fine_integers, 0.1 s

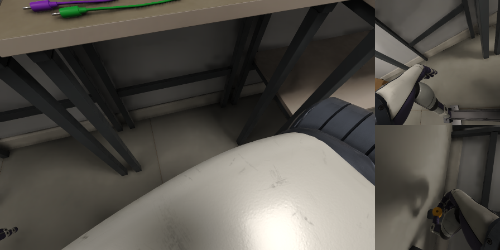R 232 -458 51, 32 -69 -65, 91 42 0, 10, tips 18 29 107, 18 63 108, 7 44 63, -10 42 56, -22 41 51. L 319 380 347, 0 0 -100, -100 0 0, 96, tips 15 12 123, 21 -106 124, 4 -106 125, -13 -107 122, -28 -104 102. Base. Head -34 60. Camera 105 -37 939, 41 -28 -87, -56 -83 0
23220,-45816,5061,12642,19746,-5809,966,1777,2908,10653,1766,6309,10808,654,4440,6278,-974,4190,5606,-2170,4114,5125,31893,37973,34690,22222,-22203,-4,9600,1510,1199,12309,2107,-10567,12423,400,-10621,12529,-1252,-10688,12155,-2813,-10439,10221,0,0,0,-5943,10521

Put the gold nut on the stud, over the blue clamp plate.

22046,-44378,6366,12632,19734,-5805,0,1760,3686,10237,1949,5281,10310,654,4536,6296,-1027,4288,5552,-2168,4208,5038,31893,37976,34688,22222,-22204,-7,9600,1510,1198,12309,2107,-10567,12423,400,-10621,12529,-1252,-10688,12155,-2813,-10439,10221,-4,-7,1,-5962,10503
